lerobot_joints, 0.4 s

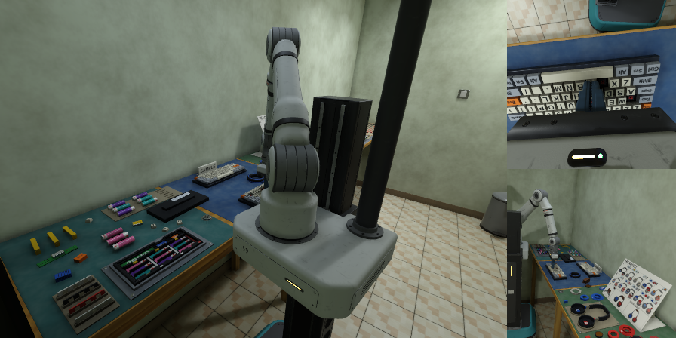R joints 132 39 121 1 20 130, -233 -329 44, 0 0 -100, 99 13 0, 2. Torso joints 592. Base. Camera 529 336 523, -66 -66 -36, -71 70 3
{"j1.pos": 131.8, "j2.pos": 38.6, "j3.pos": 121.3, "j4.pos": 0.6, "j5.pos": 20.2, "j6.pos": 130.2, "grip.pos": 2, "t1.pos": 592.1, "forward.pos": 0.0, "left.pos": 0.0, "turn_left.pos": 0.0}

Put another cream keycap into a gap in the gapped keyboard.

{"j1.pos": 124.3, "j2.pos": 33.1, "j3.pos": 123.6, "j4.pos": -0.1, "j5.pos": 23.8, "j6.pos": 132.3, "grip.pos": 23, "t1.pos": 591.8, "forward.pos": 0.1, "left.pos": 0.0, "turn_left.pos": 0.0}
